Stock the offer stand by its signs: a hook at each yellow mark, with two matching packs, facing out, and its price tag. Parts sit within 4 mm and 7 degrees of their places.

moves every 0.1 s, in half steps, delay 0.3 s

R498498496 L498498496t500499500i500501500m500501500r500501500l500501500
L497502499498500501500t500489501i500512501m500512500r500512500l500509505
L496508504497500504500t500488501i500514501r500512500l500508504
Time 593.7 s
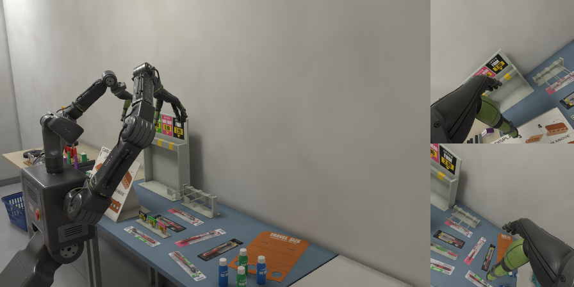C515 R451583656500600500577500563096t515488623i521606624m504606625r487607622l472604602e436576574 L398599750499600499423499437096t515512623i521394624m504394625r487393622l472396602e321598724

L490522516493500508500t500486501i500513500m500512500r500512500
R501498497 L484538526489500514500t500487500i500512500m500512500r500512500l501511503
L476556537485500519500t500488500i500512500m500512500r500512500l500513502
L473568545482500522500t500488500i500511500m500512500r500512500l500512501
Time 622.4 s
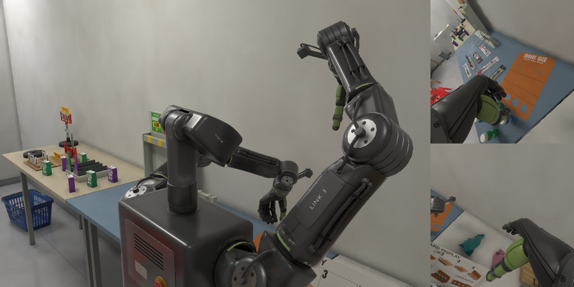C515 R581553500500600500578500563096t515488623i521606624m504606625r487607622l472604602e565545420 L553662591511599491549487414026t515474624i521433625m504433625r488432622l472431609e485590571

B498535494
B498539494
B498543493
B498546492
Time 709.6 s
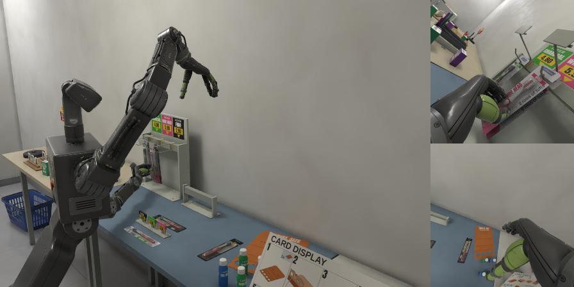C515 R482553624500600500589500545096t515488623i521606624m504606625r487607622l472604602e451545547 L409679795573498568568510427017t515470625i521437625m504439626r488441622l473442609e375684672

L499508498
L497504499
hold
L499498498
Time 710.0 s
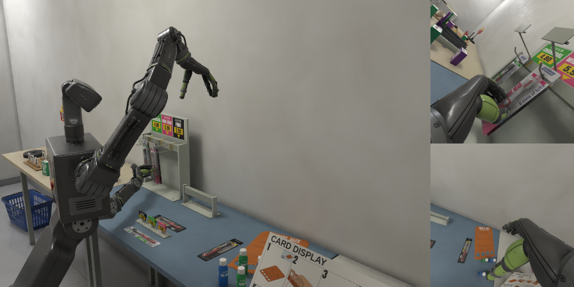C515 R482553624500600500589500545096t515488623i521606624m504606625r487607622l472604602e451545547 L410680794573498568568510427017t515470625i521437625m504439626r488441622l473442609e375684671

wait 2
Lt500498500i500501500r500501500
Lt499500500i500501500m500501500r500500501
Lt500502500i500498500m500498500r500498500l500498500
Lt500504500i500495500m500495500r500495500l500495500
L499498498t500505500i500494500m500493500r500492499l500490500
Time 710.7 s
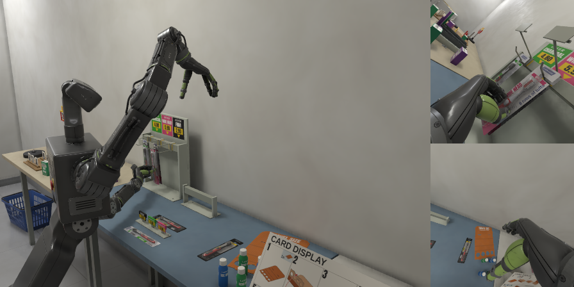C515 R482553624500600500589500545096t515488623i521606624m504606625r487607622l472604602e451545547 L410681794573498568568510427018t516471625i521437625m504439626r488441622l473442609e375684671

Lt500503500i500497500r500492500l500490500
Li500499500
hold
Lt500499500
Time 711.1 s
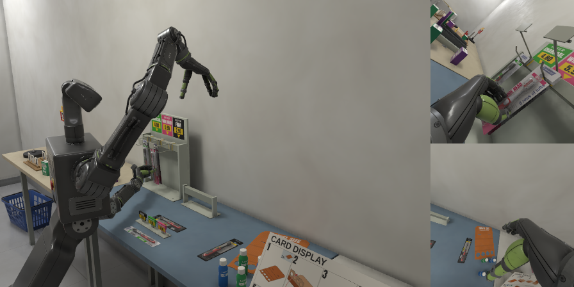C515 R482553624500600500589500545096t515488623i521606624m504606625r487607622l472604602e451545547 L410681794573498568568510427026t515474625i521433625m504434626r488436622l473436610e375684671

hold
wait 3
L496498497
hold
L498496496
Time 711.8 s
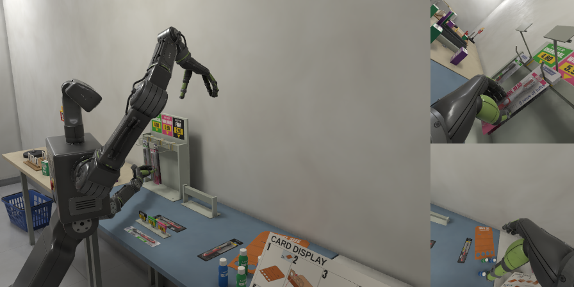C515 R482553624500600500589500545096t515488623i521606624m504606625r487607622l472604602e451545547 L410681794573498568568510427028t515475625i521432625m504432626r488431622l473430609e375684671

hold
hold
hold
L491498491
L484496481
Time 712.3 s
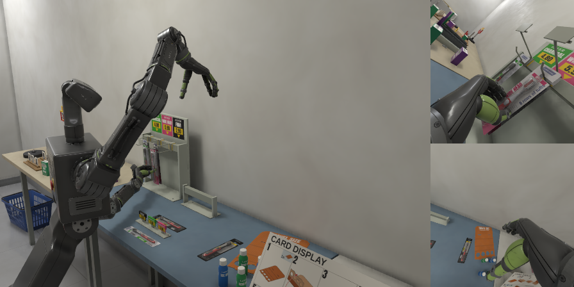C515 R482553624500600500589500545096t515488623i521606624m504606625r487607622l472604602e451545547 L410681794573498568568510427028t515475625i521432625m504432626r488431622l473430609e375684671

L483492471507502505500
L491488460518504513500
L502482450528504520500
L516476443535508525500
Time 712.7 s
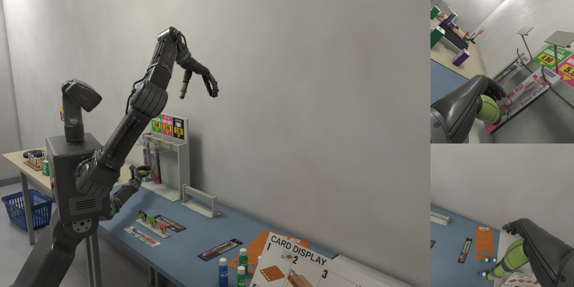C515 R482553624500600500589500545096t515488623i521606624m504606625r487607622l472604602e451545547 L408680792573498568568510427028t515475625i521432625m504432626r488431622l473430609e374685669

L531476433540514527500
L544476426542518526500
L552476420544522525500
L557474413546528524500
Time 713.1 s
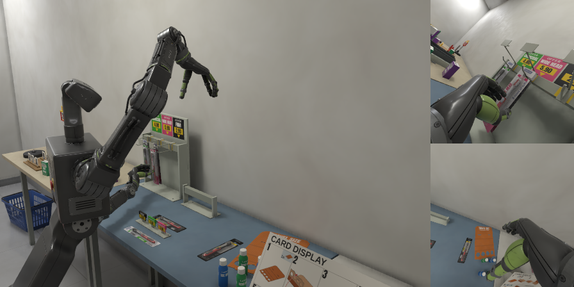C515 R482553624500600500589500545096t515488623i521606624m504606625r487607622l472604602e451545547 L409677782576496564562533429028t515475625i521432625m504432626r488431622l473430609e362688664

L559478408547532521500
L560480405546536519500
L558482406545538518500
L555484405544540516500
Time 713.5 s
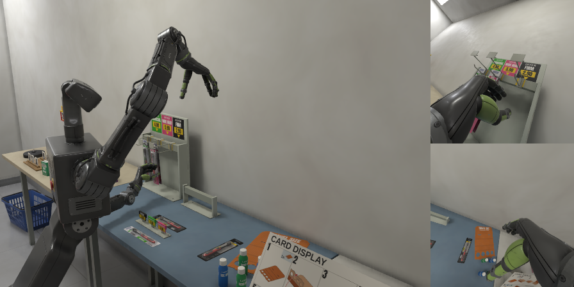C515 R483553624500600500589500545096t515488623i521606624m504606625r487607622l472604602e451545548 L422672762588493546538569438028t515475625i521432625m504432626r488431622l473430609e348688665

L550490403543542514500
L543492404542544512500
L536496403541544511500
L532500403541544511500
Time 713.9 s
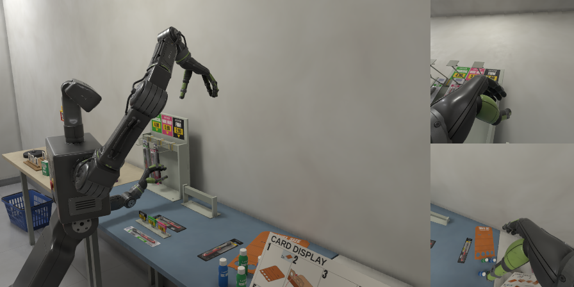C515 R482553624500600500589500545096t515488623i521606624m504606625r487607622l472604602e451545548 L434669740598494517512590458028t515475625i521432625m504432626r488431622l473430609e338684673

L526502404541544511500
L519504405539546510500e506474553
L512506409539546510500e512474550
L509510411540546509500e515472553
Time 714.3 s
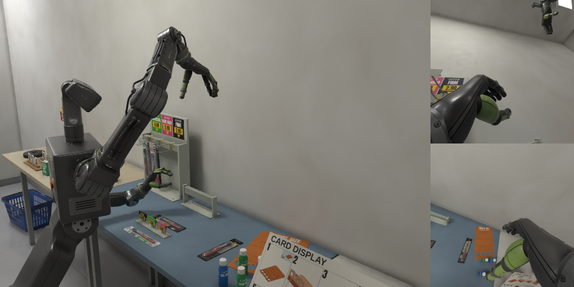C515 R482553624500600500589500545096t515488623i521606624m504606625r487607622l472604602e451545548 L442670717599503484495599486028t515475625i521432625m504432626r488431622l473430609e334679685

L501514414540546509500
L493516420538546508500
L488516423539548507500
L485520427539548507500
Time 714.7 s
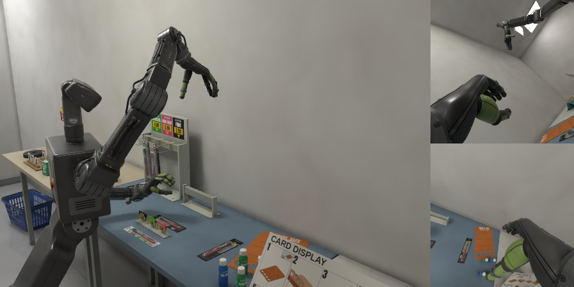C515 R483553624500600500589500545096t515488623i521606624m504606625r487607622l472604602e451545547 L444673696587518454489598518028t515475625i521432625m504432626r488431622l473430609e336673696

L482522433539546507500
L478522439538544505500
L474522444538544505500
L472524449538546505500
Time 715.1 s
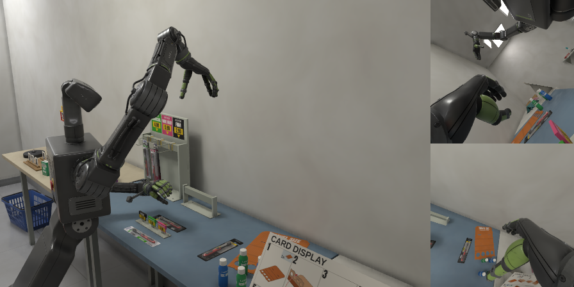C515 R482553624500600500589500545096t515488623i521606624m504606625r487607622l472604602e451545547 L441679679565538435496588548028t515475625i521432625m504432626r488431622l473430609e341667705

L469524457541544506500
L470526463541544506500
L469526469540544504500
L471524474542542503500
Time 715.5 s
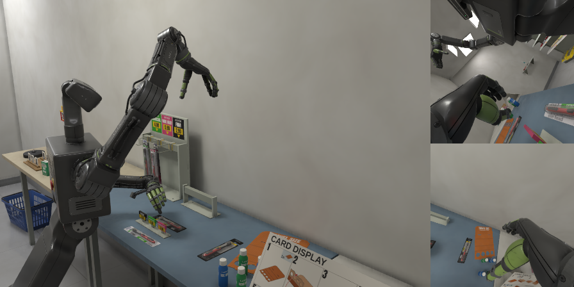C515 R482553624500600500589500545096t515488623i521606624m504606625r487607622l472604602e451545547 L434685667540560431513571570028t515475625i521432625m504432626r488431622l473430609e348662712

L472524480544542502500
L474522484542542503500
L475522490544540502500
L479518495545538500500
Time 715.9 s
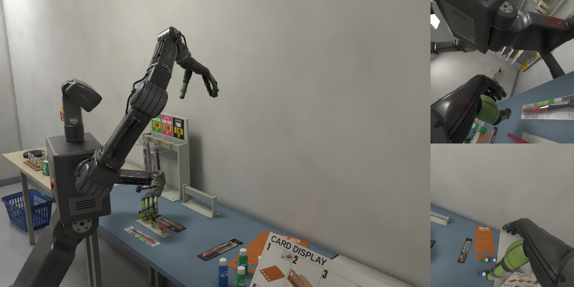C515 R482553624500600500589500545096t515488623i521606624m504606625r487607622l472604602e451545547 L427692662519579442533550580028t515475625i521432625m504432626r488431622l473430609e357658715

L482514500545538500500
L486512503543536501500
L491508505538528499500
L494504505529522499500e535482503
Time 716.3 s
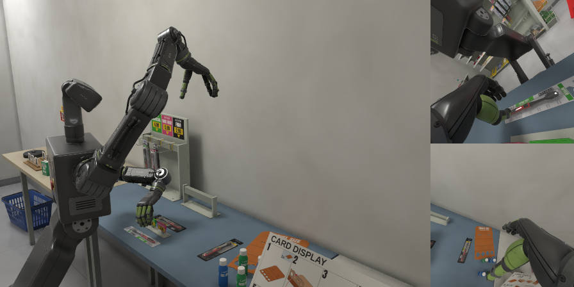C515 R483553624500600500589500545096t515488623i521606624m504606625r487607622l472604602e451545547 L421698661503596471560521577028t515475625i521432625m504432626r488431622l473430609e367656716

L495502503520516499500e528478506
L496502502511508499500
L497500499504504500500
hold
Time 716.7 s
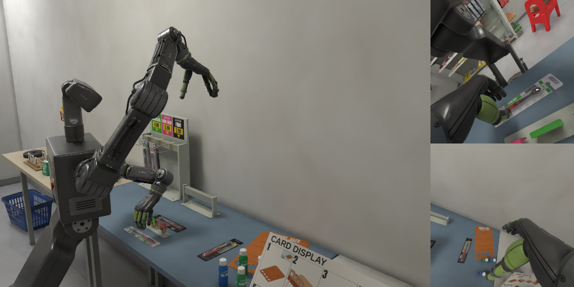C515 R483553624500600500589500545096t515488623i521606624m504606625r487607622l472604602e451545547 L419700664500600497575502566028t515475625i521432625m504432626r488431622l473430609e377653715

hold
L496506496t500502500i500498500m500498500r500498500l500498500
L493518495
L491536496
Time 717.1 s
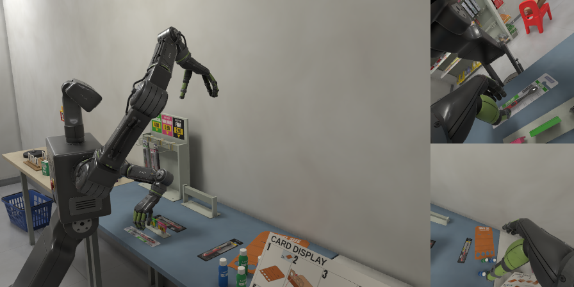C515 R482553624500600500589500545096t515488623i521606624m504606625r487607622l472604602e451545547 L419700664500600500577500563028t515475625i521432625m504432626r488431622l473430609e379652716

L491546496
L496538496
L499526498
L500512500
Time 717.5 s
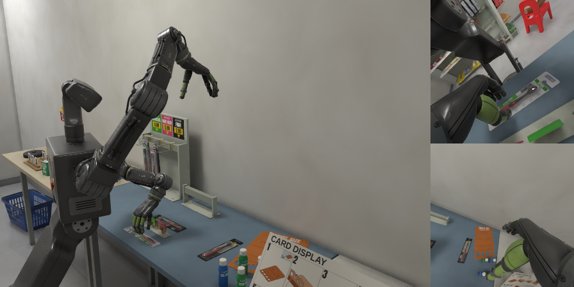C515 R483553624500600500589500545096t515488623i521606624m504606625r487607622l472604602e451545547 L418706663500600500577500563032t515476625i521430625m504430626r488429622l473428609e378653715

L497502499
hold
hold
Lt500493500i500505500m500506500r500506499l500504500
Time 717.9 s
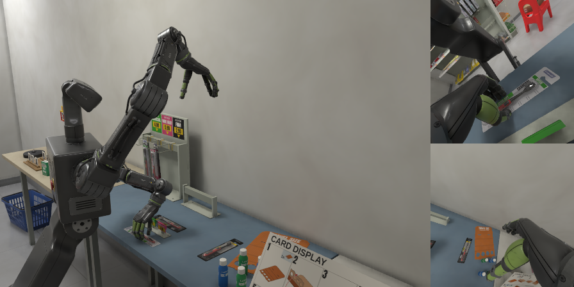C515 R483553624500600500589500545096t515488623i521606624m504606625r487607622l472604602e451545547 L418711663500600500577500563032t515477625i521430625m504430626r488429622l473428609e377655714

hold
Lt500493499i500505500m500506499r500506500l500505500
Lt500494499i500505500m500506499r500504500l500505500
Lt500495500i500505500m500506500r500505500l500505500
Lt500501500i500501500m499500500r500506500l500507500
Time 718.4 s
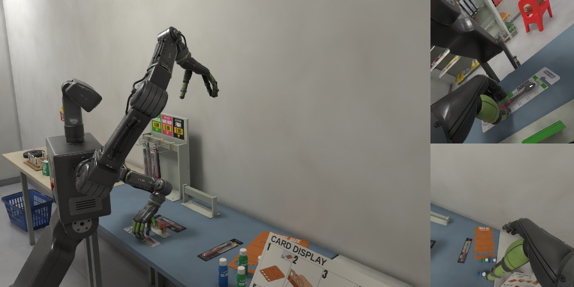C515 R483553624500600500589500545096t515488623i521606624m504606625r487607622l472604602e451545547 L417711663500600500577500563023t515472625i521434625m504434626r488434621l473431610e377655714

Lt500496498i500502499m500500499
Lt501491497i499504499m500501499r500502500
Lt501487496i499505498m501502499
Lt501489497r500502499
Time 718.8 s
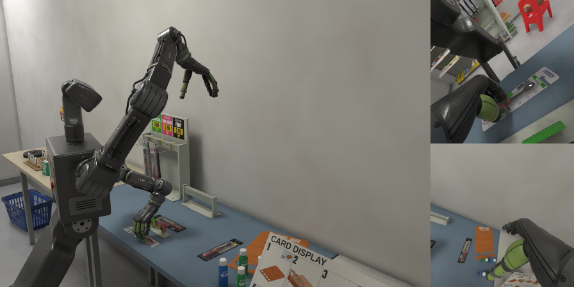C515 R482553624500600500589500545096t515488623i521606624m504606625r487607622l472604602e451545547 L417711663500600500577500563017t515470625i521437626m504438626r488440622l473437610e377655714

Lt500489497i500506498m500503499
hold
hold
L499488498498500501500t500492498i500505499m500502500r500501500
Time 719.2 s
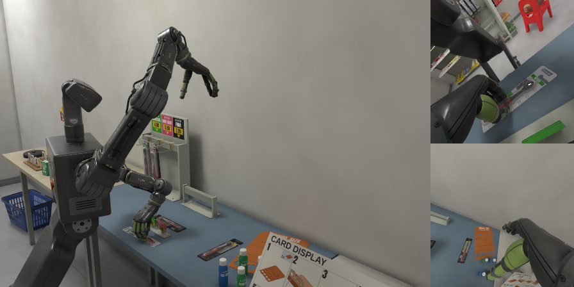C515 R483553624500600500589500545096t515488623i521606624m504606625r487607622l472604602e451545547 L417711663500600500577500563015t516468624i521437625m504438625r488441622l473440610e377655714

L497480499496500502500t499494498i500504499m500501499
L495476498491492505500t499496499m500501499
L489474496484486508500i500503499
L485474496477480512500t499497499
